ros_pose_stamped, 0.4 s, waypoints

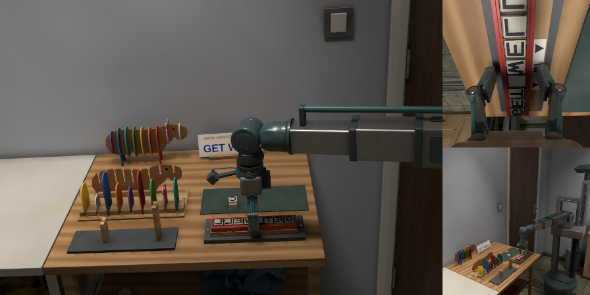R 700 -223 46, 0 0 -100, -7 -100 0, 60. Camera 765 1056 891, 0 -89 -45, -100 4 -7
pose: {position: {x: 0.7000, y: -0.2234, z: 0.0463}, orientation: {x: -0.999, y: 0.033, z: 0.000, w: 0.001}}
gripper: {position: 0.0596}

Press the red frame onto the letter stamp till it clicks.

pose: {position: {x: 0.7321, y: -0.2261, z: 0.1253}, orientation: {x: -0.999, y: 0.033, z: 0.000, w: 0.001}}
